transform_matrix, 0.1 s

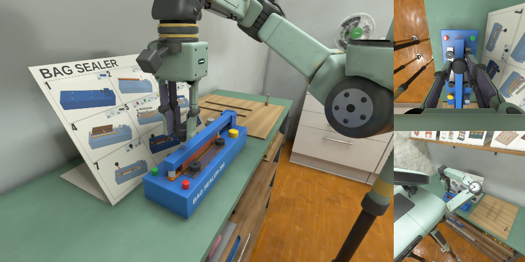R 526 175 161, 0 0 -100, 100 0 0, 31. Base. Camera 323 460 323, 46 -77 -45, -86 -51 0
matrix: 0.000 1.000 0.002 0.526 1.000 0.000 -0.002 0.175 -0.002 0.002 -1.000 0.161; gripper: 0.031
base: 0.000 0.000 0.000

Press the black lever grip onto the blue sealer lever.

matrix: 0.000 1.000 0.001 0.526 1.000 0.000 0.011 0.173 0.011 0.001 -1.000 0.153; gripper: 0.000
